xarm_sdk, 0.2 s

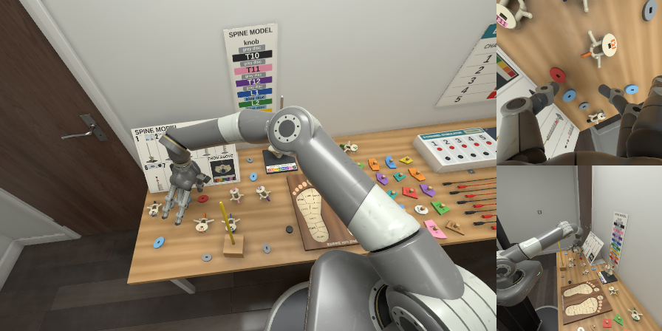R 314 654 96, -14 2 -99, -98 17 14, 72, tips 0 -48 176, 30 124 157, 0 47 178, -30 124 157. Base. Camera -63 246 858, 59 24 -77, 28 -96 -8
arm.set_servo_cartesian([314.3, 654.0, 95.5, 172.0, 0.1, -99.6])
arm.set_gripper_position(401)
arm.move_thumb(0.0, -48.5, 175.9)
arm.move_index(30.3, 124.4, 157.2)
arm.move_middle(0.0, 46.7, 178.2)
arm.move_ring(-30.3, 124.5, 156.8)
base.move(0.0, 0.0, 0.0)

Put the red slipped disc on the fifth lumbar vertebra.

arm.set_servo_cartesian([309.8, 657.7, 85.2, 172.0, 0.1, -98.1])
arm.set_gripper_position(397)
arm.move_thumb(0.0, -47.9, 175.6)
arm.move_index(30.3, 124.6, 157.0)
arm.move_middle(0.0, 46.6, 178.3)
arm.move_ring(-30.3, 124.6, 156.7)
